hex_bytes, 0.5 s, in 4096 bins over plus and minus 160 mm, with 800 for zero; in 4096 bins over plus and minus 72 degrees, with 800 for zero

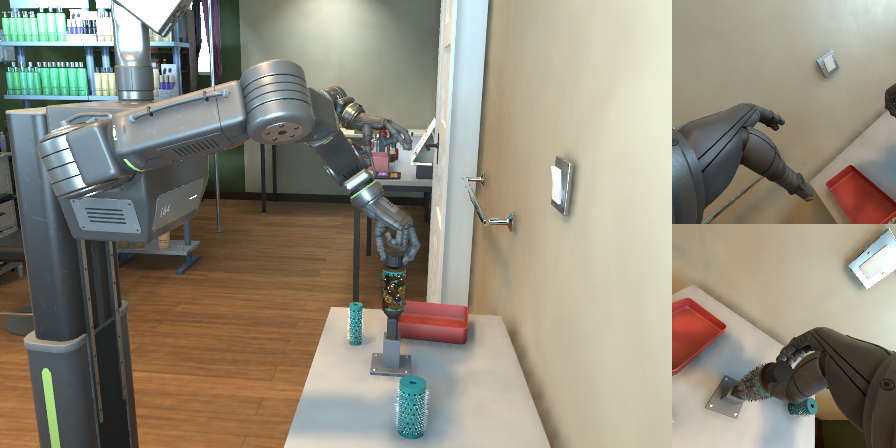R 114 341 1062, 0 100 0, 96 0 -28, 27, tips 12 20 104, 20 59 105, 6 60 106, -9 33 55, -18 33 50. L 119 183 1328, 33 88 -33, -84 43 32, 81, tips 13 11 103, 20 -89 104, 5 -89 105, -8 -34 56, -18 -33 50. Base. Camera 573, 0 25 97, 100 -1 0

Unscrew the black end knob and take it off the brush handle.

8057F88038027FD5C9E0180B8537E87FA7CF7F77FA7D07F08018007E380C8007E57FA8037FF800800800000800800800800800800800800800800800800800800800800800800
